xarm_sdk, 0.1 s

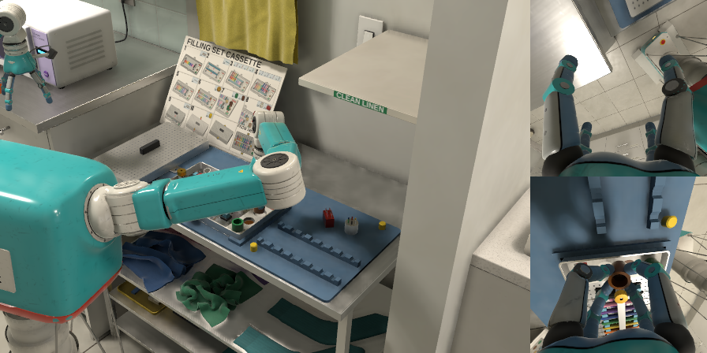R 408 -432 826, -13 6 -99, -38 92 10, 23, tips 0 -17 122, 19 0 122, 0 19 122, -18 0 122. L 410 249 1010, 0 0 -100, 0 -100 0, 126, tips 0 73 123, 73 0 123, 0 -73 123, -73 0 123. Base. Camera -861 -922 1789, 78 29 -55, 35 -94 0
right.set_servo_cartesian([408.1, -431.9, 826.0, 174.2, -5.4, -157.1])
right.set_gripper_position(154)
right.move_thumb(0.0, -17.0, 122.1)
right.move_index(18.7, 0.0, 122.2)
right.move_middle(0.0, 19.3, 121.9)
right.move_ring(-17.6, 0.0, 122.3)
left.set_servo_cartesian([409.8, 249.4, 1009.9, -180.0, 0.0, 0.1])
left.set_gripper_position(850)
left.move_thumb(0.0, 72.7, 123.1)
left.move_index(72.8, 0.0, 123.1)
left.move_middle(0.0, -72.8, 123.1)
left.move_ring(-72.8, 0.0, 123.1)
base.move(0.0, 0.0, 0.0)

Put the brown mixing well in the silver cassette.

right.set_servo_cartesian([394.7, -411.4, 813.3, 172.9, -6.5, -154.0])
right.set_gripper_position(53)
right.move_thumb(0.0, 3.4, 109.8)
right.move_index(-9.9, 0.0, 103.5)
right.move_middle(0.0, -9.5, 104.1)
right.move_ring(11.3, 0.0, 103.4)
left.set_servo_cartesian([409.9, 249.2, 1010.0, -180.0, 0.0, 0.1])
base.move(0.0, -0.1, 0.0)
